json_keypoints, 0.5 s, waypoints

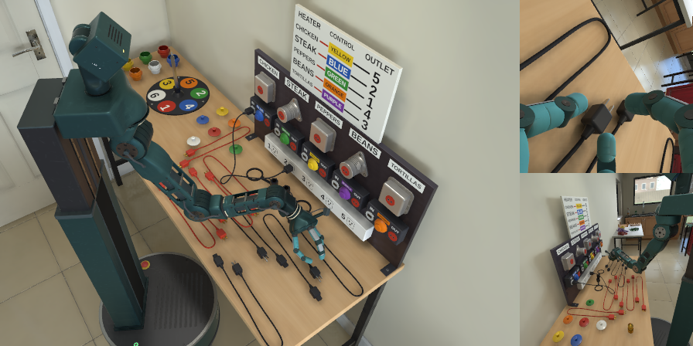R 629 -191 60, 36 -77 -53, -67 -61 43, 40, tips 0 -28 152, 24 14 152, -25 14 152. Base. Camera 362 -954 1308, 6 68 -73, 100 -8 1
{"arm": {"points": [586.0, -98.2, 123.7, 649.2, -172.4, 47.5, 608.8, -208.7, 73.1], "thumb": [0.0, -28.4, 152.4], "index": [24.4, 14.1, 152.3], "middle": [-24.6, 14.2, 152.3]}, "base": [0.0, 0.0, 0.000]}

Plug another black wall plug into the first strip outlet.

{"arm": {"points": [576.7, -127.2, 94.1, 639.3, -201.6, 17.5, 598.0, -238.0, 43.2], "thumb": [0.0, -28.0, 152.4], "index": [24.5, 14.3, 152.7], "middle": [-24.3, 14.0, 152.7]}, "base": [0.4, 0.0, -0.001]}
